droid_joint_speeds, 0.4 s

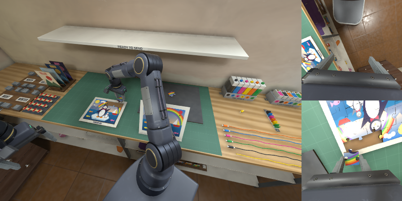R joints 22 39 8 77 -28 62 76, 533 -375 61, -1 0 -100, 98 20 -1, 45. L joints -25 23 3 89 -19 79 33, 437 88 240, 0 0 -100, 0 100 0, 110. Torso joints 483. Base. Head -53 49. Camera 20 -64 674, 39 -53 -75, -80 -60 0

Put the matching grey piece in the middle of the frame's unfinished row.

[-0.23, 0.46, 0.16, -0.54, -0.16, 0.22, -0.18, 0.68, 0.00, 0.00, 0.00, 0.01, 0.00, 0.00, 0.00, 0.00, 0.001, 0.000, 0.000, 0.000, 0.00, 0.00]
